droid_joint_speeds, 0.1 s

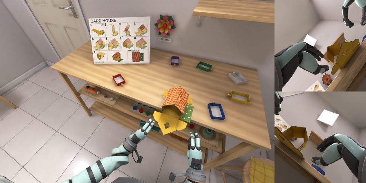R joints 19 37 -73 107 -69 -94 140, 398 -106 25, 96 8 -28, 28 2 96, 26, tips 13 20 104, 18 58 106, 4 59 105. L joints -1 19 -35 95 3 51 -37, 414 72 22, 93 -35 -12, -2 28 -96, 26, tips 13 -20 104, 18 -58 105, 3 -59 105. Torso joints 209. Base. Camera 158 26 547, 61 24 -75, 31 -95 -5

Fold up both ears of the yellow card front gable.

[0.09, -0.56, 0.02, -1.05, -0.58, -0.39, 0.82, 0.68, 0.000, 0.000, 0.000, 0.000, 0.000, 0.000, 0.000, 0.000, 0.000, 0.20, -0.14, -0.07, -0.52, 0.01, 0.66, 0.24, 0.68, 0.000, 0.000, 0.000, 0.000, 0.000, 0.000, 0.000, 0.000, 0.000, 0.000, 0.000, 0.000, 0.00]
